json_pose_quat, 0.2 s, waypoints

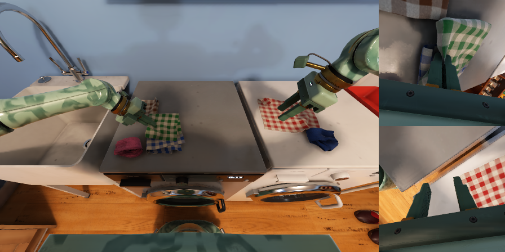R 468 -312 996, 11 28 -95, 93 -37 0, 39. L 503 157 887, 6 -58 -81, 10 -80 59, 3. Base. Head 0 52. Camera 170 0 1298, 62 0 -78, 0 -100 0
{"right": {"position": [0.468, -0.312, 0.996], "rotation": [0.086, -0.819, -0.554, -0.126], "gripper": 0.039}, "left": {"position": [0.503, 0.157, 0.887], "rotation": [0.308, 0.950, 0.056, 0.014], "gripper": 0.003}, "base": [0.000, 0.000, 0.000], "head": [0.001, 0.902]}

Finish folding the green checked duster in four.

{"left": {"position": [0.497, 0.156, 0.886]}, "head": [0.004, 0.902]}
